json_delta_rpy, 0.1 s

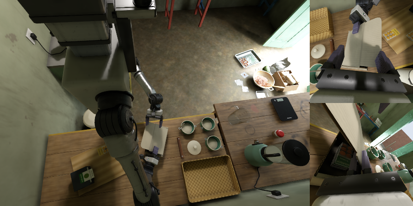R 194 -288 128, 44 89 -12, 59 -19 79, 7. L 197 -138 223, -14 -82 -55, -92 32 -24, 83. Base. Camera 140 -373 1192, 8 37 -93, 99 -11 4

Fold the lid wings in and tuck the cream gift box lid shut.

{"right": {"grip": 0.05}, "left": {"position": {"x": -2.4, "y": 0.6, "z": -9.2}, "grip": 0.89}}
